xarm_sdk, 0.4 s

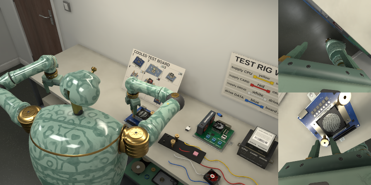R 493 -96 932, 0 0 -100, -76 -65 0, 32. L 396 340 1064, 0 0 -100, 0 -100 0, 110. Base. Camera -532 -437 1981, 73 22 -64, 27 -96 -2
right.set_servo_cartesian([493.0, -96.0, 932.0, 179.8, 0.1, -49.4])
right.set_gripper_position(250)
left.set_servo_cartesian([395.8, 339.6, 1063.8, 180.0, 0.2, -0.2])
left.set_gripper_position(850)
base.move(0.0, 0.0, 0.0)

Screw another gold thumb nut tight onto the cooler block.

right.set_servo_cartesian([493.4, -96.1, 932.1, 180.1, -0.1, -8.3])
right.set_gripper_position(111)
left.set_servo_cartesian([395.7, 339.5, 1063.8, 180.0, 0.2, -0.2])
base.move(0.1, 0.0, 0.0)
